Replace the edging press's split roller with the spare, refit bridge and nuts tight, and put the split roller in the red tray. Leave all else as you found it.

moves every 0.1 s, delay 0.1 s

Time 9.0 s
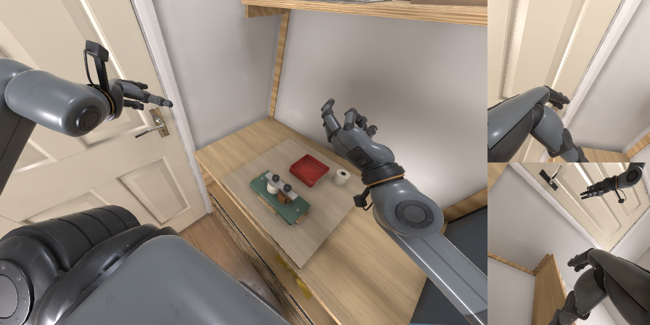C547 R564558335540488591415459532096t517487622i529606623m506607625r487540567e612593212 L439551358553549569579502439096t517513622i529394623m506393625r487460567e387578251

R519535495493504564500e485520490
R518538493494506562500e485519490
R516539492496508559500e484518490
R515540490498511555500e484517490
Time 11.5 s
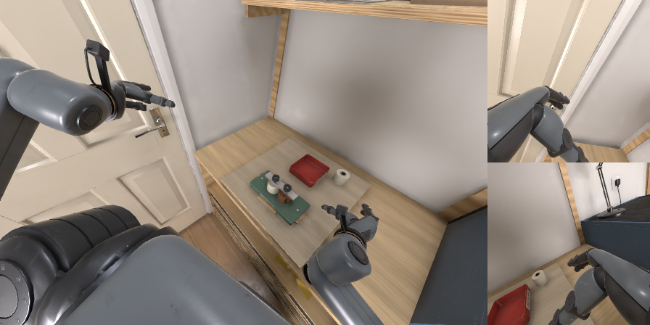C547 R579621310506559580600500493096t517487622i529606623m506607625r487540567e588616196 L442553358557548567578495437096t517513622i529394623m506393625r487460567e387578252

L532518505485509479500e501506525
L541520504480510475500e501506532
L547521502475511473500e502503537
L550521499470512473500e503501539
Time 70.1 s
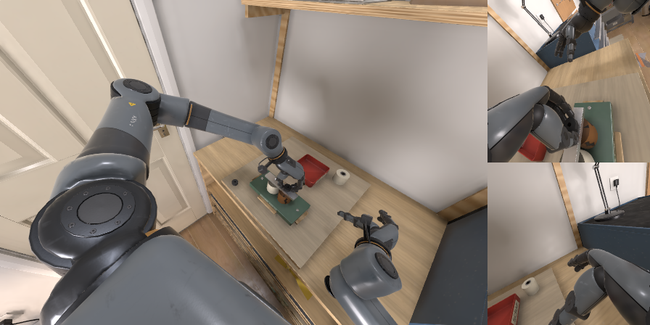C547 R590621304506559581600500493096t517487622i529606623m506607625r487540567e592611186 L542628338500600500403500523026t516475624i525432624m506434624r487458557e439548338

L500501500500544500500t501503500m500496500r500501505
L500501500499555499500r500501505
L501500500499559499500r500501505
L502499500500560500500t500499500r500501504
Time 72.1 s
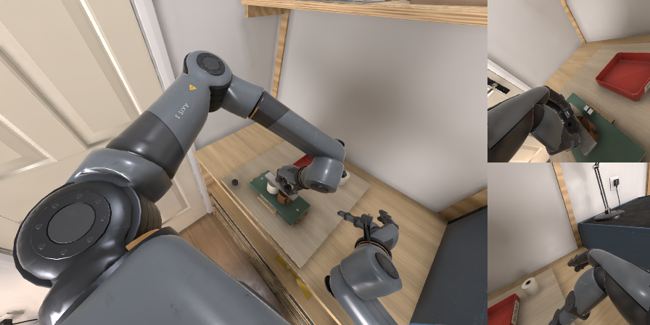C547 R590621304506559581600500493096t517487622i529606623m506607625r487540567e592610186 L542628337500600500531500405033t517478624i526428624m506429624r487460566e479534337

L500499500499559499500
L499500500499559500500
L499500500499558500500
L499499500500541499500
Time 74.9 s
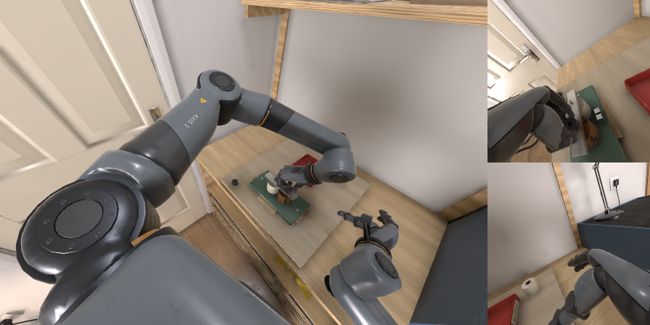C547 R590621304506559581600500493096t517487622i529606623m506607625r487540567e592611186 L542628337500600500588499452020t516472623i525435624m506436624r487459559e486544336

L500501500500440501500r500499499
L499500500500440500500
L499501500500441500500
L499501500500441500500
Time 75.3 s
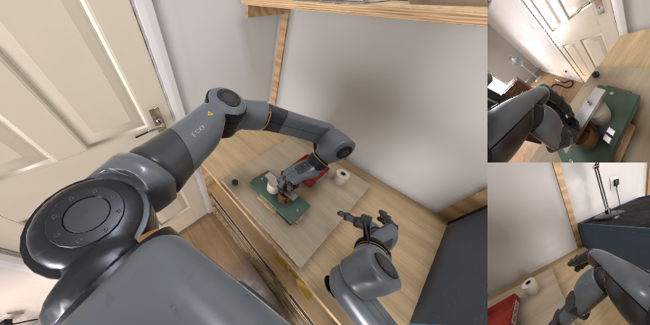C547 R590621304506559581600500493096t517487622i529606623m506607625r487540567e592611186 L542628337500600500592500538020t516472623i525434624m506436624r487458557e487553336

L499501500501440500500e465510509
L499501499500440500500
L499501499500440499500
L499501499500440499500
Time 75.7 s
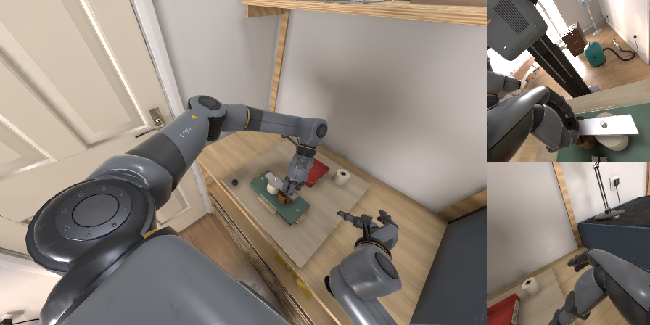C547 R590621304506559581600500493096t517487622i529606623m506607625r487540567e592611186 L542628338499600500528500596020t516472623i525435624m506437624r486458557e474558340

L499501499500440500500
L499501499500440500500
L500501499500441499500
L500501499501444499500
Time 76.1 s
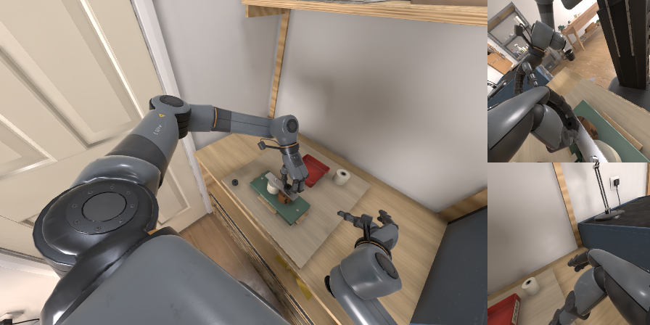C547 R590621304506559581600500493096t517487622i529606623m506607625r487540567e592611186 L542628338499600500443499582020t516472623i525435624m506437624r486458557e451557341

L500501499501447500500
R501500499 L500500499500463499500e488472496
L500500499500484498500
hold
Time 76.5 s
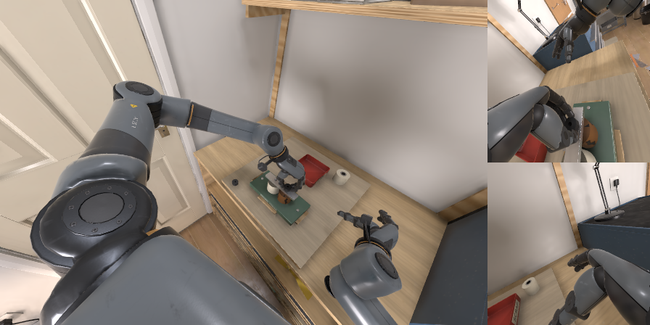C547 R590621304506559581600500493096t517487622i529606623m506607625r487540567e592611186 L542628338499600499403500523020t516472623i525435624m506437624r486458557e439548339

hold
Lt504474491i499513496m500510496
L500501499501501500500t502488497i500506498m500505498
Lt500501500i500499500m500499500
L500501499500502500500
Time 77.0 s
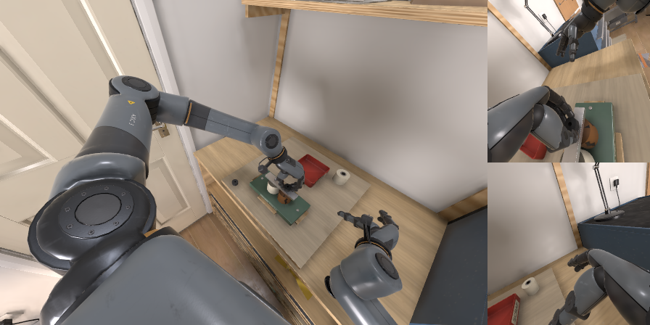C547 R590621304506559581600500493096t517487622i529606623m506607625r487540567e592610186 L542628338500600500402500520020t516472623i525434624m506436624r486458557e439547338

R500500501 L500501499500506500500t500501500i500498500m500499500
L500500500500512500500t500501500i500498500m500498500
L500500500500529500500t500503500i500496500m500496500
L500500500500546500500t500504500i500496500m500493500r500501504
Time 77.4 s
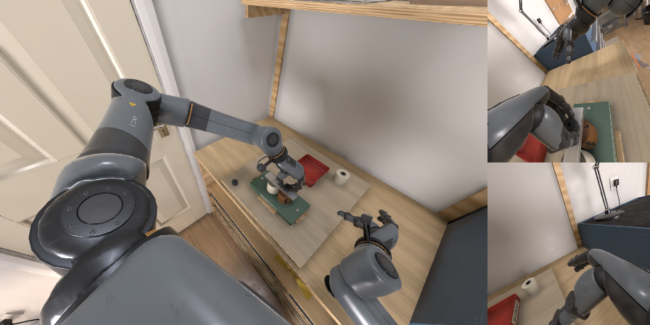C547 R590621304506559581600500493096t517487622i529606623m506607625r487540567e592611186 L542628338500600500404500529025t516475624i525432624m506434624r487458557e439549338

L501500500500554499500t501503500m500495500r500501505
L502500500500555499500r500501505
L501500500500555500500r500501505
R500500499 L501499500500556500500r500501505
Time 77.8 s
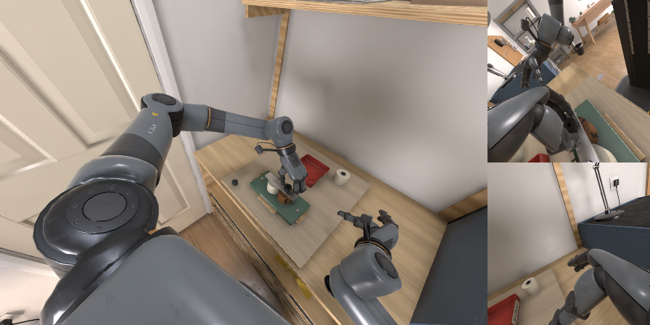C547 R590621304506559581600500493096t517487622i529606623m506607625r487540567e592611186 L542628337501600500449500586033t517478623i526428624m506428624r487459562e452557341

L500500500500556500500
L500500500501556501500
L500500501501556501500
L501499501501556500500
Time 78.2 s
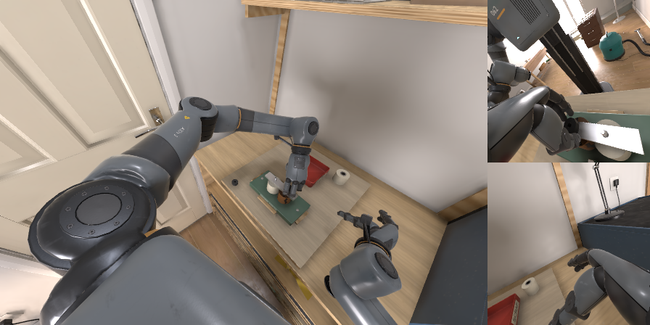C547 R590621304506559581600500493096t517487622i529606623m506607625r487540567e592611186 L542628337501600499530501595034t517478623i526428624m506428624r487460566e473559340

L501499501501555500500
L500500501502555500500
L499500501502556500500
L500500501501556500500
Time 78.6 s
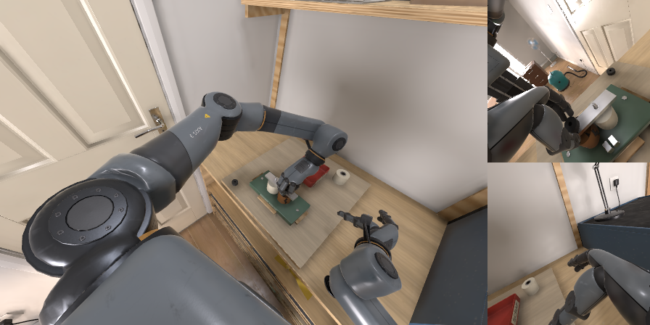C547 R590621304506559581600500493096t517487622i529606623m506607625r487540567e592611186 L542628337501600499591500542034t517478623i526428624m506428624r487460566e486554336

L500499501501556500500
L500499501500556500500
L499499501500555500500
L499500500500555500500
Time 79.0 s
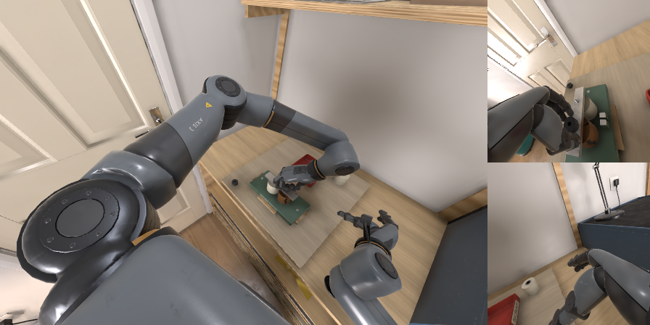C547 R590621304506559581600500493096t517487622i529606623m506607625r487540567e592611186 L542628337500600499591500460034t517478623i526428624m506428624r487460566e487545336

L499499500500555500500e481473502
L500499500500551500500
L500499499500531500500
L499500499500511500500
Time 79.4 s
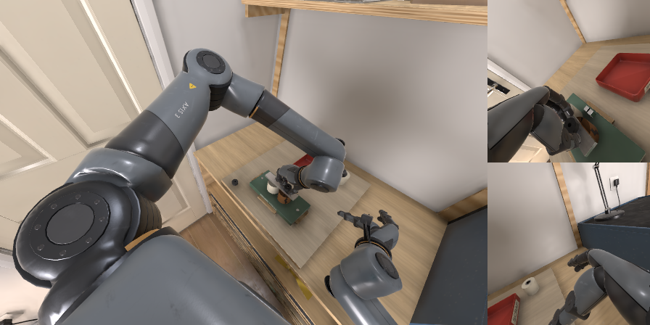C547 R590620304506559581600500493096t517487622i529606623m506607625r487540567e592611186 L542628338500600500533500406034t517478623i526428624m506428624r487460566e479534337

L500500500
L501500500
hold
hold
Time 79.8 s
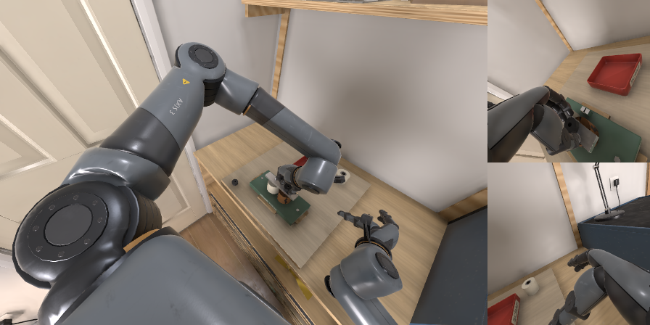C547 R590620304506559581600500493096t517487622i529606623m506607625r487540567e592611186 L542628337500600500523500403034t517478623i526428624m506428624r487460566e478532337

L500500500
hold
hold
L500500500499499500500t500495500i500504500m500505500
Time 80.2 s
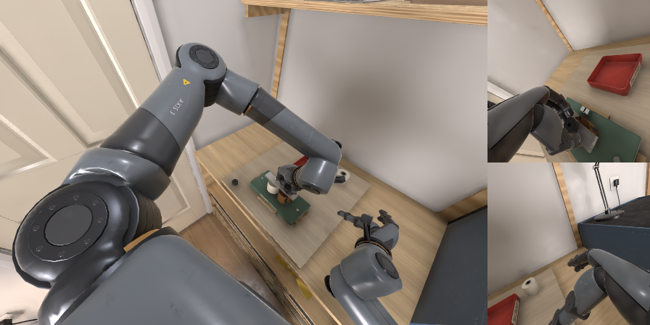C547 R590620304506559581600500493096t517487622i529606623m506607625r487540567e592611186 L542628337500600500524500403034t517478623i526428624m506428624r487460566e478533337

hold
Li500504500m500505500
Lt500496500i500504500m500505500
L500500500501499500500i500499500m500505500
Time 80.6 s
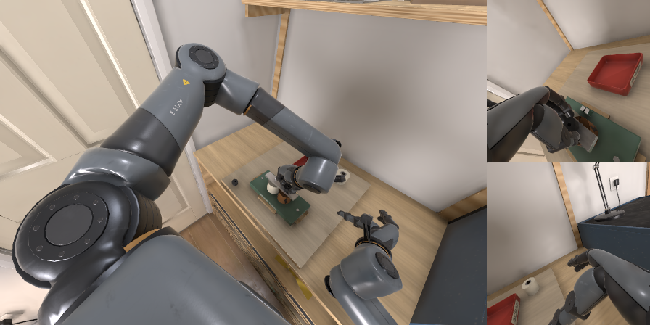C547 R590620304506559581600500493096t517487622i529606623m506607625r487540567e592611186 L542628337500600499525499403025t517474624i525432624m506433625r487460566e478533337

L500500499501498500500t500497499i500501499m500502499
L500500499500495500500t501485496i499507498m500506497r500500498
L500500500500489500500t502480494i499511498m500509496r500500497
L500500500500472500500i499510498
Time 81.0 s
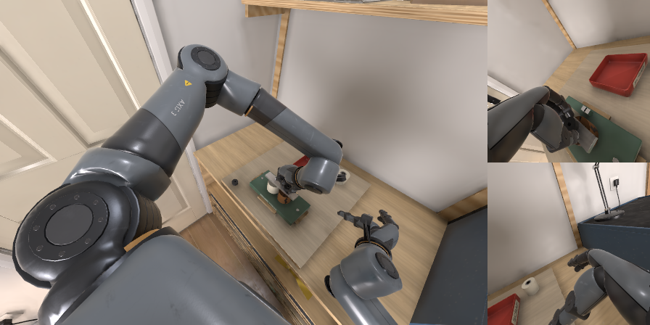C547 R590620304506559581600500493096t517487622i529606623m506607625r487540567e592611186 L542628337500600500531500405021t516472623i525433624m506435624r487460565e479533337

L501500500500455500500t503481494i499511498m500509497r500500497
L501500500500446500500t503479493i499511497m500510496r500500497
L500500500500445500500t504476492i499513496m500511496r500500497
L500500500500445500500t504474491i499515496m500513495r500500497
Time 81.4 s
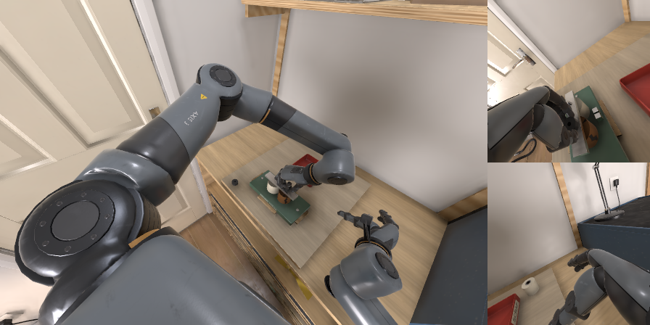C547 R590620304506559581600500493096t517487622i529606623m506607625r487540567e592611186 L542628337500600500584500445020t516471623i525433625m506435624r487460562e486541336

L500500500500445501500t504473490e509514497
L500500499500445500500i499515495r500499497
L500500499501445500500
L500500499500445500500
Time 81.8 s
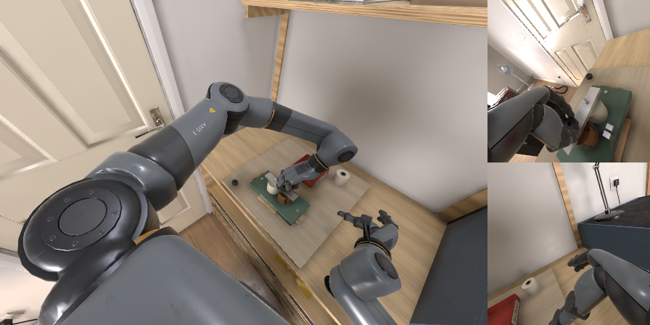C547 R590621304506559581600500493096t517487622i529606623m506607625r487540567e592611186 L542628337500600500597500525020t516471623i525433625m506436624r487459558e489549335

L500500499500445500500r500499499
L500500499500445500500e472509509
L500500498501445500500
L500500498501445500500e456509509
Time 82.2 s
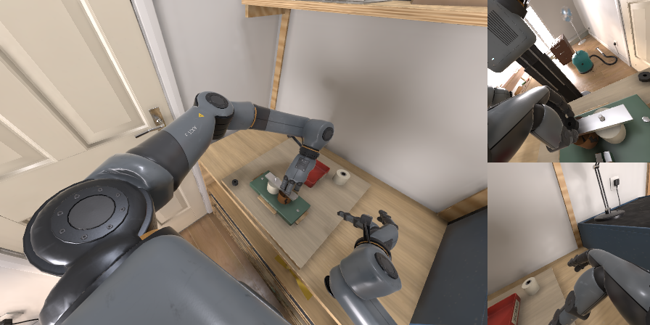C547 R590621304506559581600500493096t517487622i529606623m506607625r487540567e592610186 L542628337500600500546500589020t516471623i525434624m506436624r487458557e481555338

L500500499500445500500
L500500499500445499500
L500500498500445499500
L500500499500445500500
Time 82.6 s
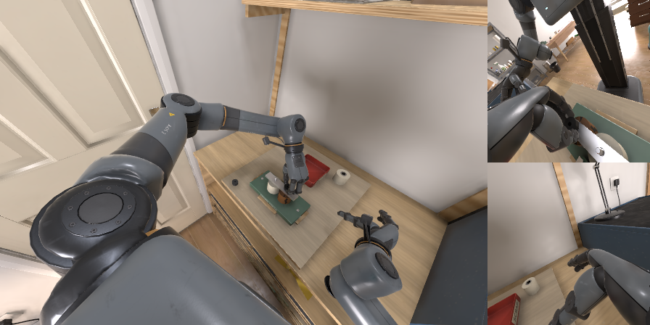C547 R590621304506559581600500493096t517487622i529606623m506607625r487540567e592611186 L542628338500600500466500594020t517471623i525434624m506437624r487458557e460557341

R501500499 L500500499500445500500
L500500499500447500500
L500500499500450500500e478471494
R500500500 L500498499500466500500
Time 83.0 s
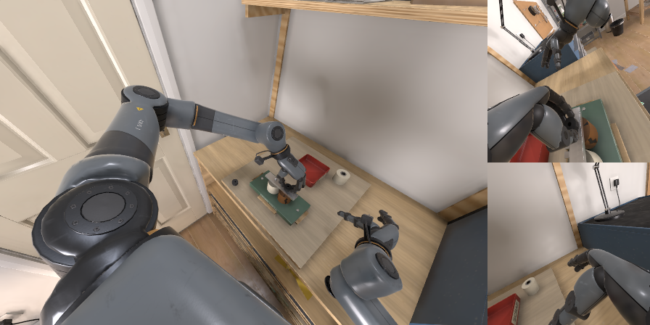C547 R590621304506559581600500493096t517487622i529606623m506607625r487540567e592610186 L542628338499600500408500540020t516471623i525434624m506437624r487458557e442552339

L500494500
L500495500500498500500t505472490r500499500
hold
hold
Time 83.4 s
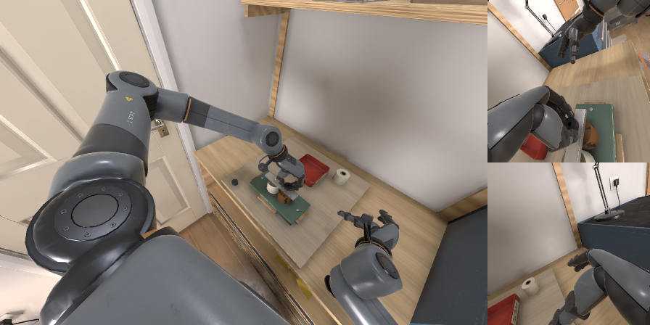C547 R590620304506559581600500493096t517487622i529606623m506607625r487540567e592611186 L542626338500600499402500519020t517471623i525434624m506437624r486457557e438544338

L500489500t504473490i499514496m500511495
L498479502500502500500t504476491i499513496m500510496
L485481513500510500500t504477492i499512496m500509496
L471488525500519500500t503479493i499512497m500508497
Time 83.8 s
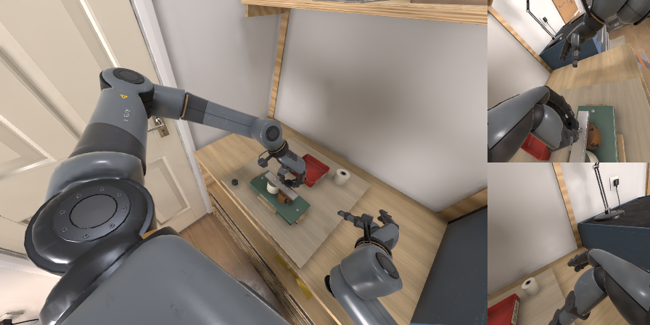C547 R590620304506559581600500493096t517487622i529606623m506607625r487540567e592611186 L541620338500600500403500523020t517471623i525434624m506437624r486457557e437542338

L463495533500524500500i499511497
L460499536500526500500t502481494
L459501536499527500500m500508497
L460501535499527500500e504504502
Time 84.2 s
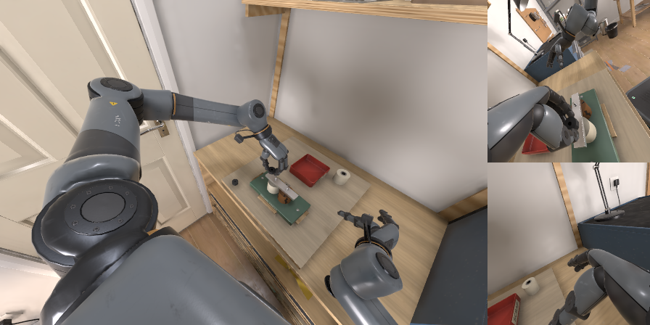C547 R590620304506559581600500493096t517487622i529606623m506607625r487540567e592611186 L525618353500600500417500556020t518471623i525433625m506436624r486457557e431546335

L460501535500527500500
L461504535500527500500t502482495m500507497
L466516530500525501500
L474529523500523501500i499511497
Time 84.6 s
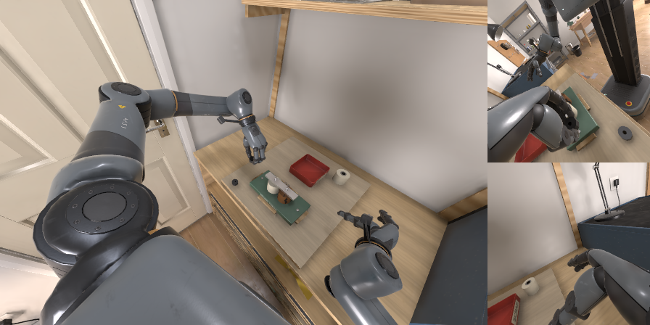C547 R590620304506559581600500493096t517487622i529606623m506607625r487540567e592611186 L508619368502600499445501584020t518471623i525433625m506436624r486457557e433549337

L486539513501519501500t501482494
L495544505501514501500
L499544500501511501500
L499541499501509501500
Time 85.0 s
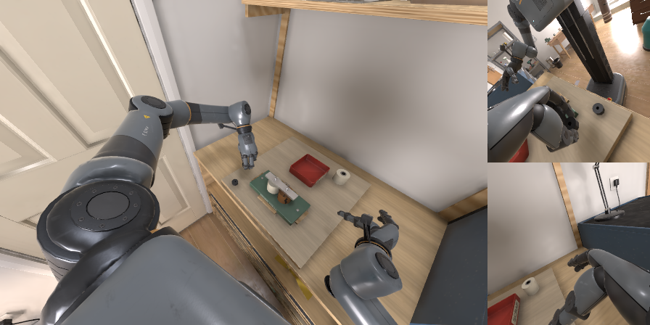C547 R590620304506559581600500493096t517487622i529606623m506607625r487540567e592611186 L503636373501600499468501595020t517471623i525433625m506436624r486457557e442558339

L499531499501506501500
L499521500500504501500
L500514500
L500511499
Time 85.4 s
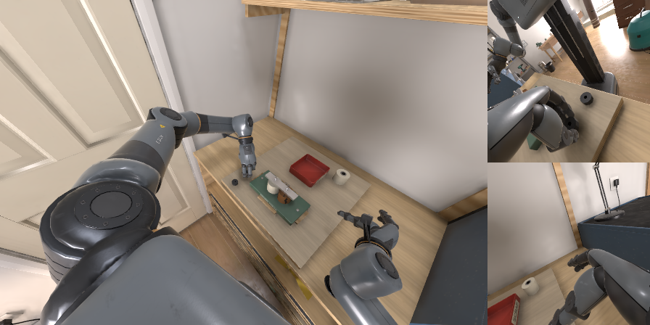C547 R590620304506559581600500493096t517487622i529606623m506607625r487540567e592611186 L502649372500600499477501597020t517471623i525433625m506436624r486457557e449565339

L500506500
hold
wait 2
Lt501491498i500505499m500504499
Lt500501500i500501500m500501500
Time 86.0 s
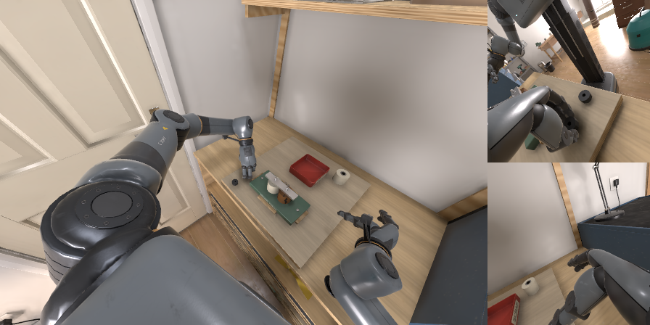C547 R590620304506559581600500493096t517487622i529606623m506607625r487540567e592611186 L502650373500600499477501597020t517471623i525433625m506436624r486457557e450567339

Li500499500m500499500
Lt500501500i500498500m500498500
Lt500501500i500498500m500497500
Lt500502500i500497500m500497500
Lt500509500i501492500m500491500r500501504
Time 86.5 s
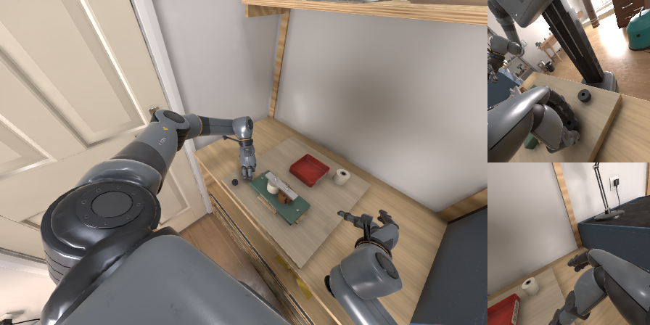C547 R590620304506559581600500493096t517487622i529606623m506607625r487540567e592611186 L502651372500600499477501597025t517473623i526431625m506434624r486457557e450567339

L500498500t500511500m500491500r500501505
L500489500498501499500t500507500i500496500r500501505
L500477501497502499500r500501505
L500464501498508499500r500501504
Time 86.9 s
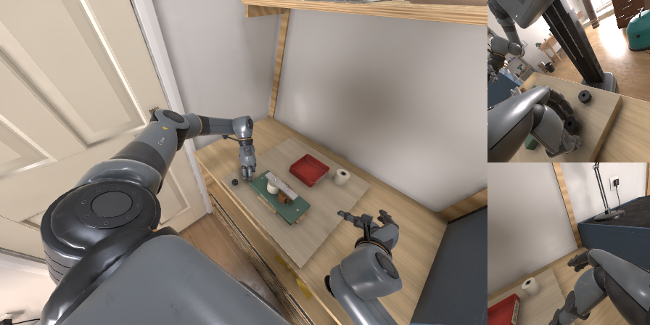C547 R590620304506559581600500493096t517487622i529606623m506607625r487540567e592611186 L502649372500600498477502597042t517483623i526423625m506424624r487458561e450566339

L501455500499514500500r500501504
L503451498499518500500
L506453496500520500500
L516463487500524500500e514478504
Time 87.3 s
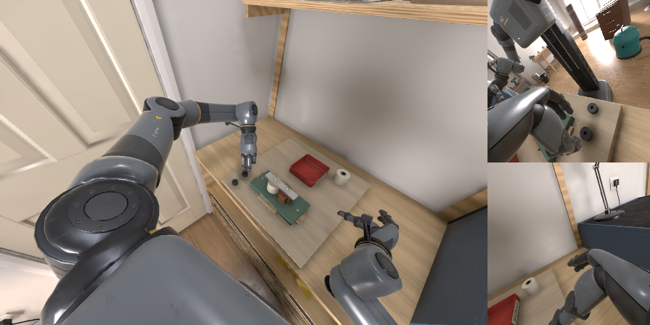C547 R590620304506559581600500493096t517487622i529606623m506607625r487540567e592611186 L503631372501600496495504600043t517483623i526424625m506424624r487460566e449558341

L527474478499527501500e524481503
L535487472499527501500e529490503
L539497469500526500500
L539502467500525500500
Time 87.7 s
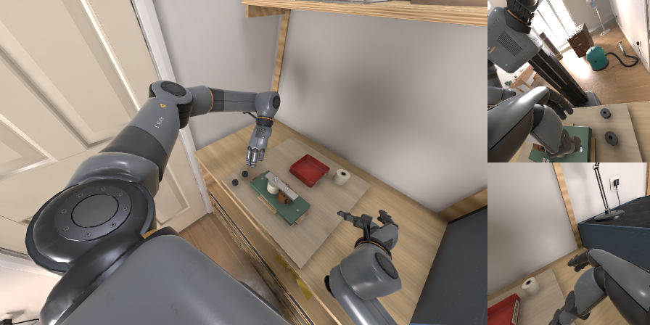C547 R590621304506559581600500493096t517487622i529606623m506607625r487540567e592611186 L513619364499600496533504594043t517483623i526424625m506424624r487460567e458550342

L538502468500524500500
L536502470500523500500
L534501473500521500500
L526501479500516500500
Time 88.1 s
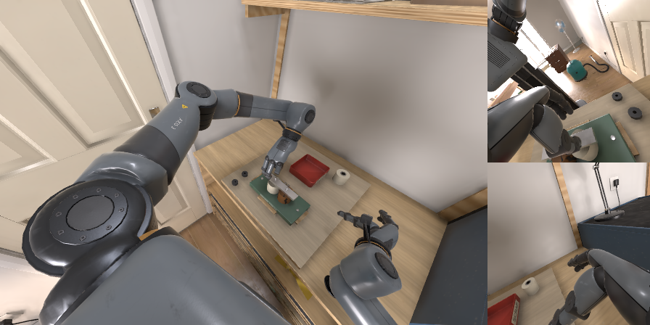C547 R590621304506559581600500493096t517487622i529606623m506607625r487540567e592611186 L529620350498600497565504576043t517483623i526424625m506424624r487460567e473550340

L517500486500511500500
L508500493
L502500498500502499500
hold
